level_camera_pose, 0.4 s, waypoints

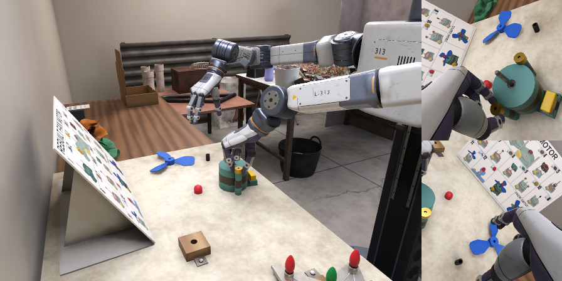R -19 299 939, 0 100 -1, -72 -1 -69, 96, tips 15 -10 124, 23 104 125, 7 105 126, -10 40 66, -21 38 59. L 66 379 723, 0 100 -1, 91 0 -40, 9, tips 17 -29 124, 16 -62 126, 6 -44 67, -9 -40 59, -21 -39 53. Base. Camera 462, -1 38 92, 100 2 0
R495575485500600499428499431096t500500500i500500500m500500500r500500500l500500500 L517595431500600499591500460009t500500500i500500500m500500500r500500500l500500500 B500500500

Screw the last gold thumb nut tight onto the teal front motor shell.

L517595431500600499597500524013t498503500i499498499m500500501r500500501l500500501
